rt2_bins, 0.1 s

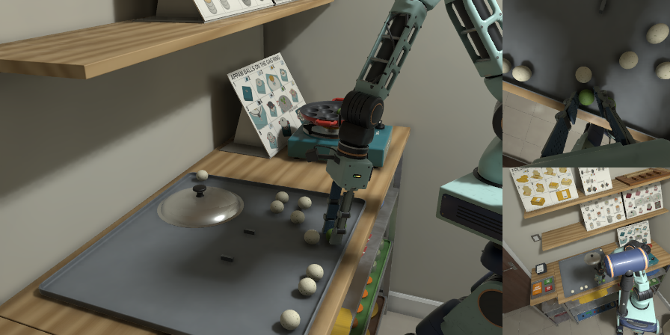R 216 375 35, 8 16 -98, 91 -42 0, 35. Base. Camera -445 1084 595, 74 -55 -39, -60 -80 -2

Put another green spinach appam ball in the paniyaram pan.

0 128 128 128 128 128 128 195 128 128 128
